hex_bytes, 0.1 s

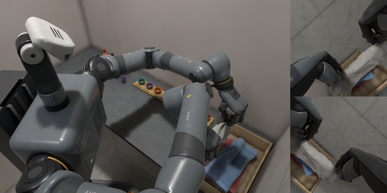R 166 651 372, -1 100 -1, 82 1 -57, 0, tips 15 48 120, 25 59 124, 6 59 124, -13 54 121. L 278 653 494, -1 100 1, -71 -1 71, 0, tips 20 -43 122, 25 -60 125, 6 -57 124, -13 -52 121. Base. Camera 933, -3 72 69, 100 4 0

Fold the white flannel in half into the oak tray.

822803814800800800FFF8008008008008008008008008008008008007DE80380E800800800FFF800800800800800800800800800800800800800800800
